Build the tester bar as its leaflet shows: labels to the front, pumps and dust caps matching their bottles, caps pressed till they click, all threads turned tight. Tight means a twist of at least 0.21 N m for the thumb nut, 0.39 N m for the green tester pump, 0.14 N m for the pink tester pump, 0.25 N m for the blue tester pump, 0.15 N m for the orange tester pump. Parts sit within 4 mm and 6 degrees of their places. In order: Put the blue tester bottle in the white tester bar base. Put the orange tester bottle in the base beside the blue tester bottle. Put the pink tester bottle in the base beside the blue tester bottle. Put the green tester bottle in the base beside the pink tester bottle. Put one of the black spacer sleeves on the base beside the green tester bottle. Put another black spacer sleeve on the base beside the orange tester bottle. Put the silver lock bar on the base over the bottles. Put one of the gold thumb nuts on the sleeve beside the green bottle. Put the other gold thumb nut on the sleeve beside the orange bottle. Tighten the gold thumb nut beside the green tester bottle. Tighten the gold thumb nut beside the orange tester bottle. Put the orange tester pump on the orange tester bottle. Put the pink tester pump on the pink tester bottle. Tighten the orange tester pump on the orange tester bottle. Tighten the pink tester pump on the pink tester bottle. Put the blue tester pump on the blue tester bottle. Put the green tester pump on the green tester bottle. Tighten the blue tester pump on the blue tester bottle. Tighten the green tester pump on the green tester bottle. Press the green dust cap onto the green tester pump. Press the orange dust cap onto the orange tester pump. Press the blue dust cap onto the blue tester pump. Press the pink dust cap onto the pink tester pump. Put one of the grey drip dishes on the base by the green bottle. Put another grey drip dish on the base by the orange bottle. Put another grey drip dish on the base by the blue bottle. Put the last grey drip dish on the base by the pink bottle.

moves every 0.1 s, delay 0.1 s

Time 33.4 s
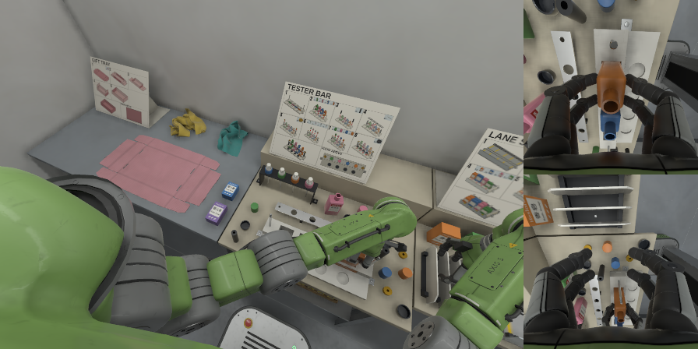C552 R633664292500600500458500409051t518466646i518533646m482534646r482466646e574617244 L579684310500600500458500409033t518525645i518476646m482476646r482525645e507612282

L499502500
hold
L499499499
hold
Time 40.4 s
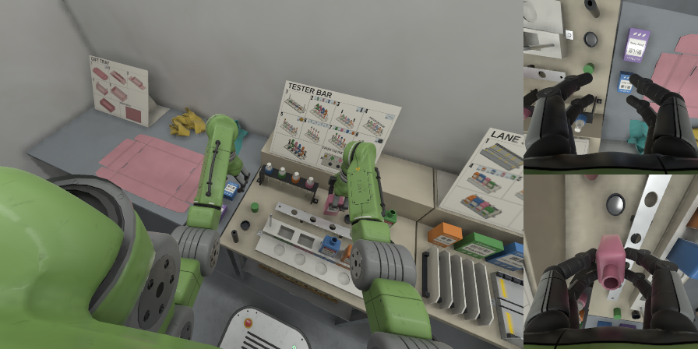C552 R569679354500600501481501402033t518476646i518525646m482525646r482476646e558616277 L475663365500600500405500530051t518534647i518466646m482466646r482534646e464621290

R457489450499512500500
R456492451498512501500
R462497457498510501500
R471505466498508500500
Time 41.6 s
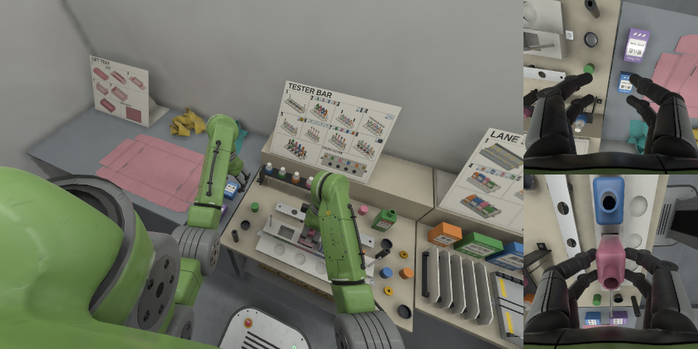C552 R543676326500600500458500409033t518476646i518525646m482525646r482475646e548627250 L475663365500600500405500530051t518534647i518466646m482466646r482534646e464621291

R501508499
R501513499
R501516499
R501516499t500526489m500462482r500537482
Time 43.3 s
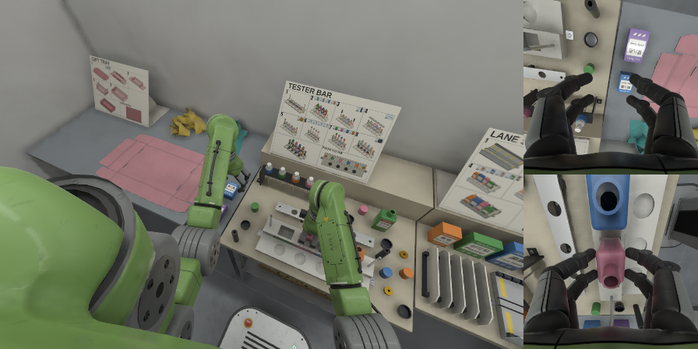C552 R543685326500600500458500409041t518472646i518529646m482528646r482472646e548630249 L475663365500600500405500530051t518534647i518466646m482466646r482534646e464621291

R506457501m500505500r500494500
R515449502
R534458507500499500500
R551477511
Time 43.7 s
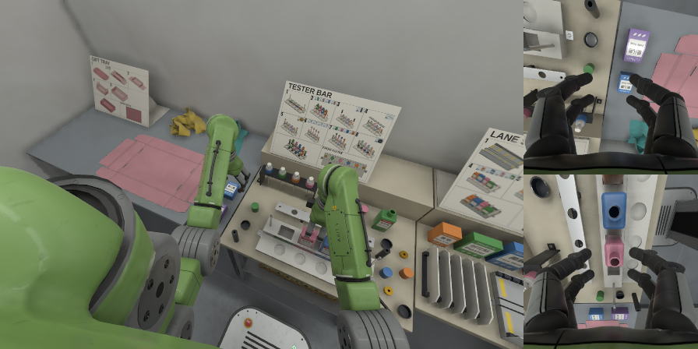C552 R548667327500600501458501409053t518466646i518534646m482534646r482465646e549624251 L475663365500600500405500530051t518534647i518466646m482466646r482534646e464621292

R562494514499498500500
R564504515
R564509515500498499500
R563509514
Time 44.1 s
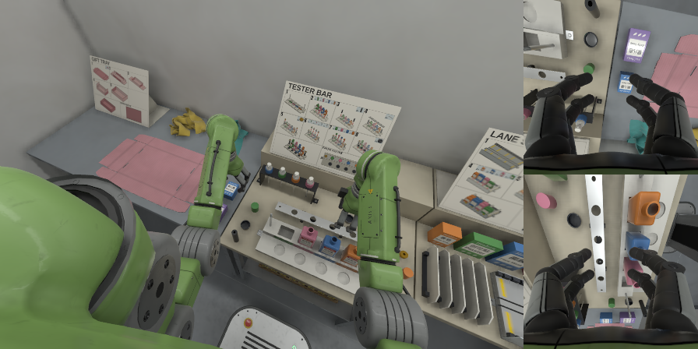C552 R573666333499600500460499408053t518465646i518534646m482534646r482465646e556619258 L475663365500600500405500530051t518534647i518466646m482466646r482534646e464621292

R563509514501498499500
R564509514501498499500
R563509514501498499500
R560509513
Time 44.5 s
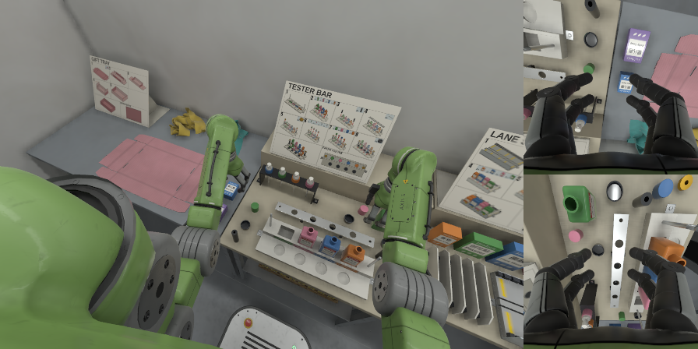C552 R599670339499600499463499407053t518465646i518534646m482534646r482465646e568616267 L475663365500600500405500530051t518534647i518466646m482466646r482534646e464621291

R551508511501499499500
R538505509
R521502505502499499500
R509500501
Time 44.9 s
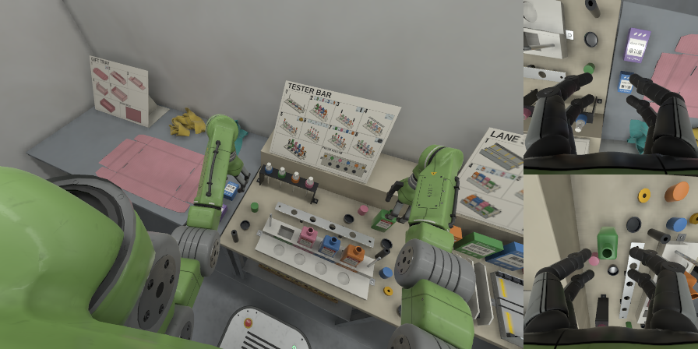C552 R618673343499600499464499407053t518465646i518534646m482534646r482465646e579611276 L475663365500600500405500530051t518534647i518466646m482466646r482534646e463621291

hold
hold
hold
hold
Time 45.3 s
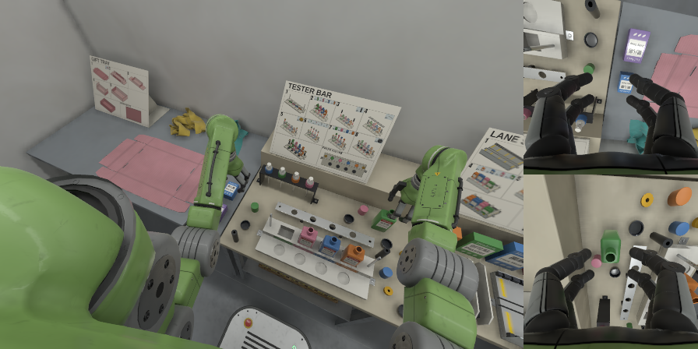C552 R620673343500600501465500406053t518465646i518534646m482534646r482465646e581610276 L475663365500600500405500530051t518534647i518466646m482466646r482534646e464621291

hold
hold
R499506499499501500500
R498514499499502500500
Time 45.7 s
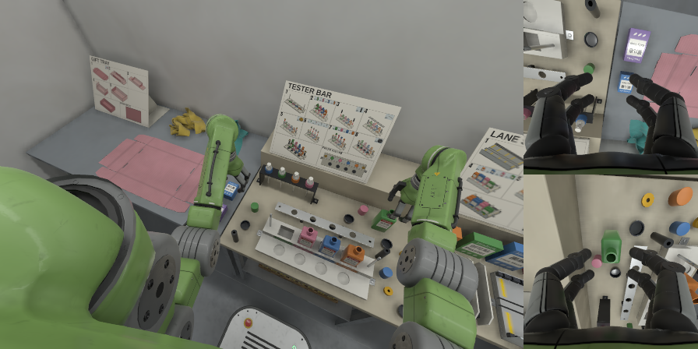C552 R620673343500600500465500407053t518465646i518534646m482534646r482465646e581610276 L475663365500600500405500530051t518534647i518466646m482466646r482534646e464621291

R498523499
R499527499
R500526499
R500520499
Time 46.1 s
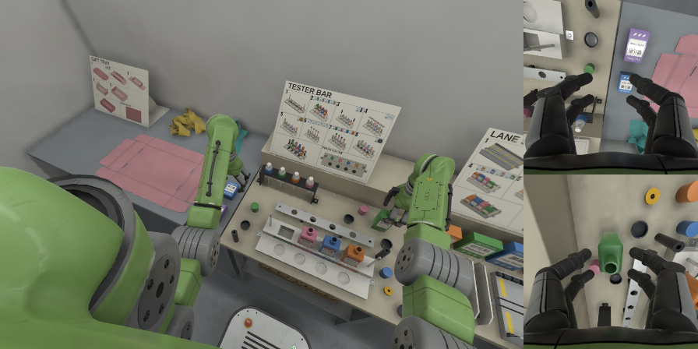C552 R620683344500600499463499407053t518465646i518534646m482534646r482465646e581612277 L475663365500600500405500530051t518534647i518466646m482466646r482534646e464621291

R499512499
R499505498
hold
hold
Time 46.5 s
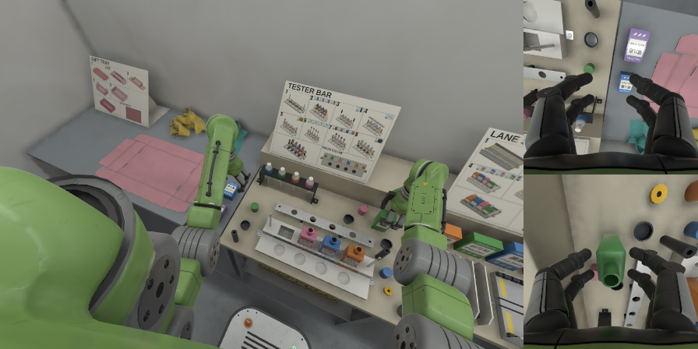C552 R619688343500600499463499407053t518465646i518534646m482534646r482465646e581614277 L475663365500600500405500530051t518534647i518466646m482466646r482534646e464621291

hold
R500499499t500505500i500495500m500495500r500505500 L500488499t500494500i500505500m500505500r500495500
R501499498501499500500t500510500i500489500m500489500r500511500 L500477498t500490500i500510500m500510500r500490500
Rt500508500i500492500m500493500r500508500e501500500 L501473491500501500500t500491498i500514498m500513498r500487498e500480495
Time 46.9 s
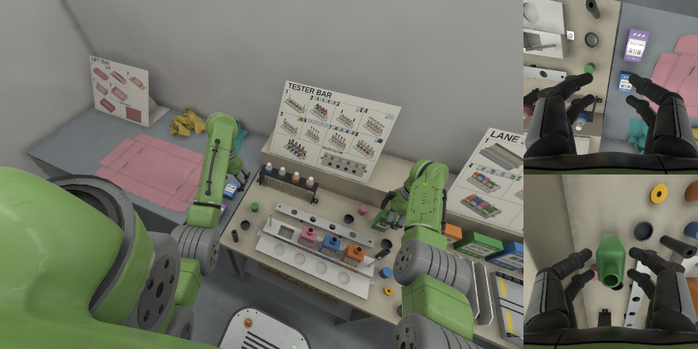C552 R620688343500600500463500407049t518468646i518533646m482532646r482467646e581614277 L475660365500600500405500530046t518531647i518468646m482468646r482532646e464620291

R500499498500499500500t500509498i500486497m500486497r500514497 L502482481500502500500t500499500i500501500m500500501r500500501
Rt500521493i500469488m500469488r500530488 L503508472500503500500t500498501i500502501m500502501r500498501
Rt500533484i500454474m500454474r500546475 L503535466500504500500t500490498i500513497m500513497r500487497
Rt500535482i500452471m500453471r500548471 L503548464499505500500t500477491i500532487m500533486r500468486
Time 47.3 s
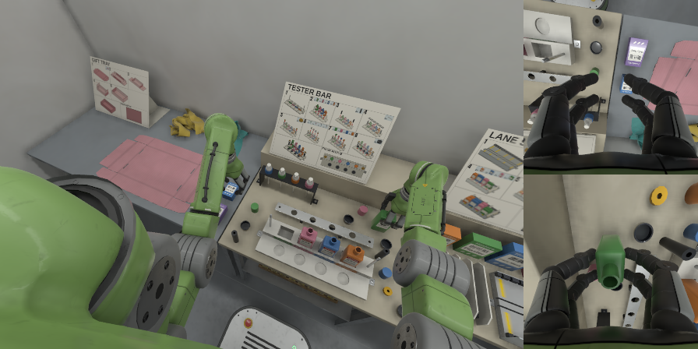C552 R620689343500600500464500407034t518475646i518525646m482524646r482474646e581615277 L476659357500600501406500533034t518525647i518475646m482474647r482525647e463617285

Rt500533483i500454473m500455473r500547473 L503549464499505500500t500497499i500504499m500504499r500496499
Rt500531485i500455475m500456475r500545475 L503548465500504500500t500509503i500488504m500489504r500511504
Ri500456475r500544476 L503544468500504500500
Rt500530486i500456476m500457476r500543477 L502533475500503500500m500490503r500510503
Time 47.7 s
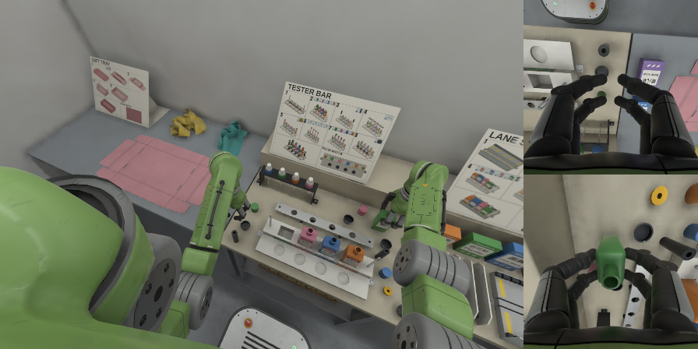C552 R620689343500600500464500407033t518476645i518525646m482524645r482475645e581615277 L477680342500600500408500539020t518520645i518483645m482483645r482517645e461628269

R498497499 L501522483500502500500
R494489500i500457476 L501511491i500499500
R486479501
R473469503500501500500
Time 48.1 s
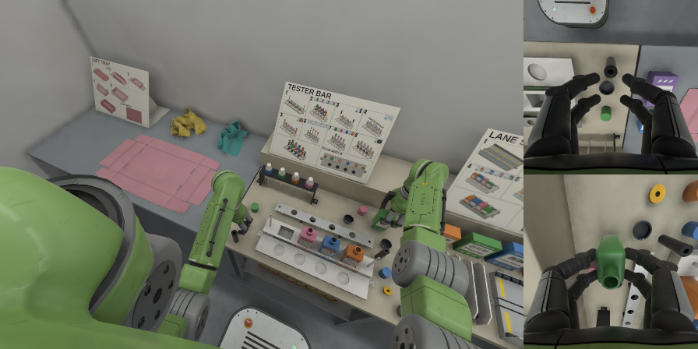C552 R618686344500600500464500407033t518476645i518525645m482524645r482475645e580615277 L478688337500600500409500542031t518523647i518477647m482477647r482523646e459632262

R460465504
R452463506
R449464507500501500500
R448465507 L499499499
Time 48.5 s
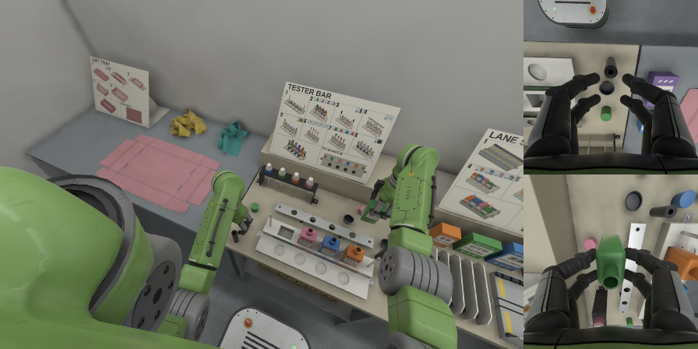C552 R602672346501600501463501407033t518476645i518525645m482524645r482475645e573615275 L478688337500600500409500542031t518523647i518477646m482477647r482523646e459632262

R448467507499501501500
R447468505499501501500
R445471502499501501500
R442476497499501501500e476487497 Le500501501
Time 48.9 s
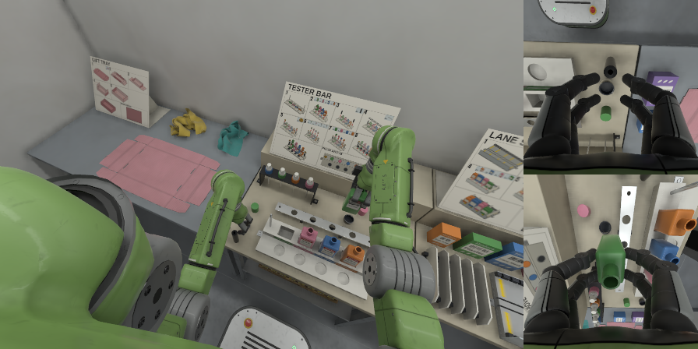C552 R580659349500600501462501408033t518476645i518525645m482524645r482475645e564613275 L478688337500600500409500542031t518523647i518477646m482477647r482523646e459632262

R441481491499502501500
R440488485
R441494481
R442498479499501500500
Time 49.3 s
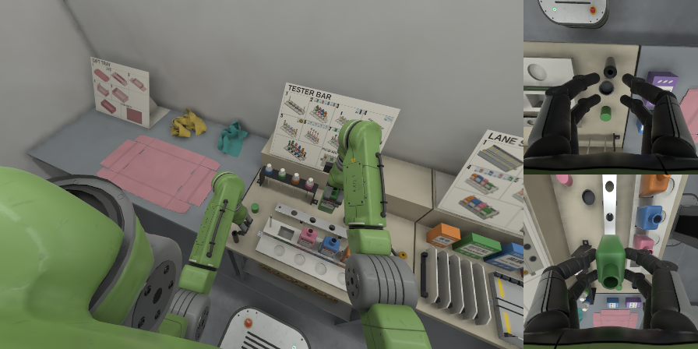C552 R556653346500600500460500408033t518476645i518525645m482524645r482475645e554611272 L478689337500600500409500542031t518523647i518477646m482477647r482523646e460633262

R442502478
R444511478500502501500
R450523480
R464538485
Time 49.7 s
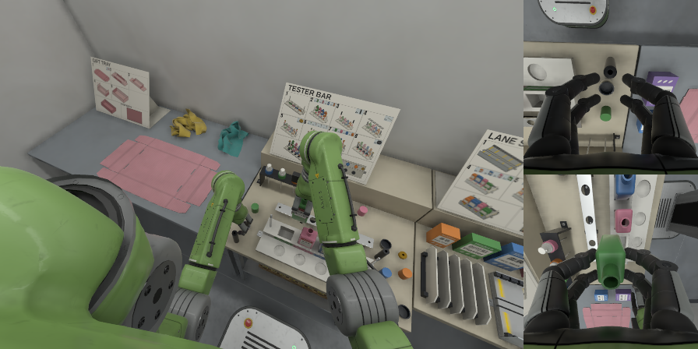C552 R533656338500600501458501409033t518476645i518525645m482524645r482475645e545615265 L478689337500600500409500542031t518523647i518477646m482477647r482523646e460633262

R480548491
R493545496
R499535498
R501520499
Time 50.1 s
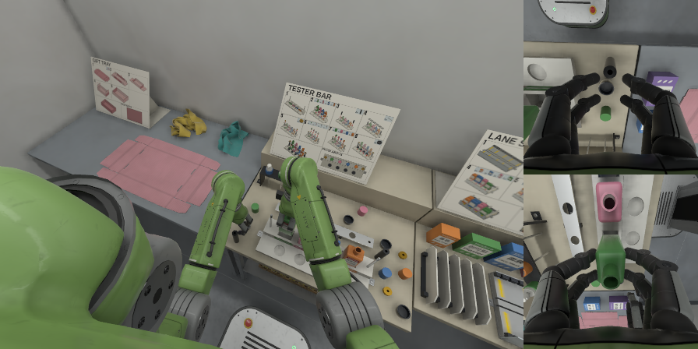C552 R525674335500600500458500409033t518476645i518525645m482524645r482475645e542625261 L478689337500600500409500542031t518523647i518477646m482477647r482523646e460633262

R501508499
hold
R500500499500500500500
hold
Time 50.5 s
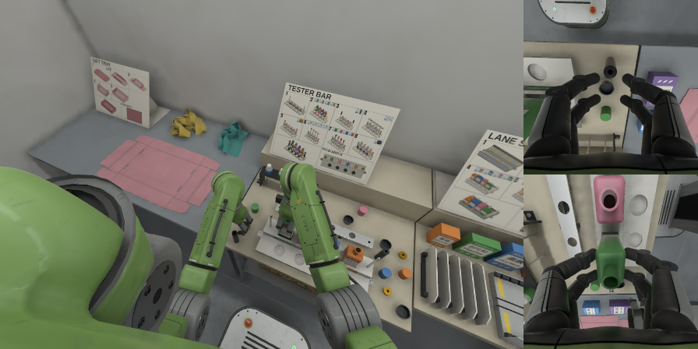C552 R525678335500600500458500409033t518476645i518525645m482524645r482475645e542628261 L478689337500600500409500542031t518523647i518477646m482477647r482523646e460633262

hold
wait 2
R501499498 L501500499
hold
hold
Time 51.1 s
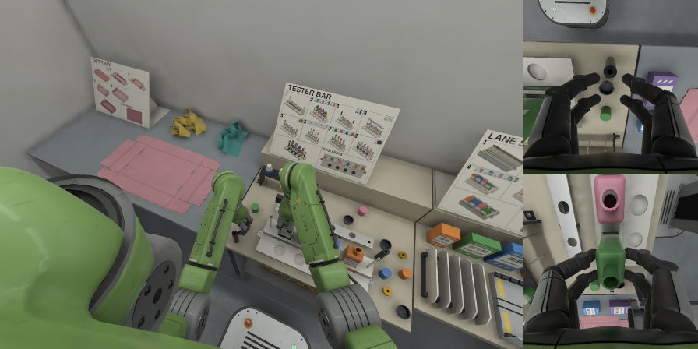C552 R525678335500600500458500409033t518476645i518525645m482524645r482475645e542627261 L478689337500600500409500542031t518523647i518477646m482477647r482523646e460633262

L501499499
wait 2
R501503498
R502508497500499500500
R502513497
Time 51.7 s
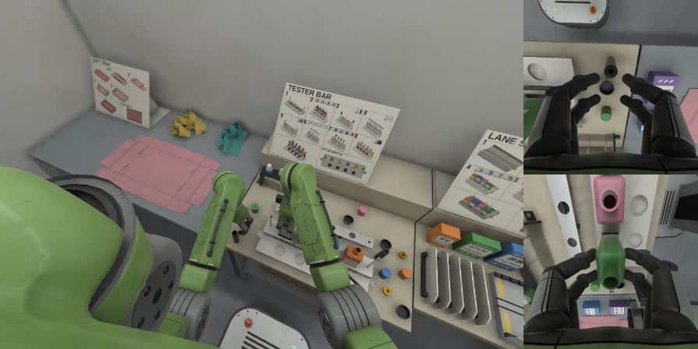C552 R525678335500600500458500409033t518476645i518525645m482524645r482475645e542628261 L478689337500600500409500542031t518523647i518477646m482477647r482523646e460633262

R501516499
R500517499
R500517498
R500510499
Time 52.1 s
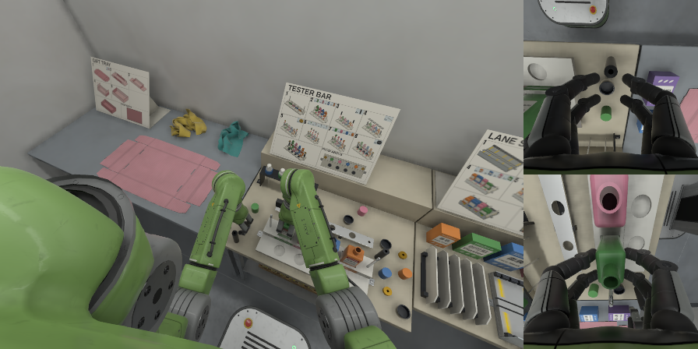C552 R525685335500600500459500409033t518476645i518525645m482524645r482475645e542630260 L478689337500600500409500542031t518523647i518477646m482477647r482523646e460633262

hold
hold
R501499498
Rt500523491i500466485m500466485r500533486 L500501498
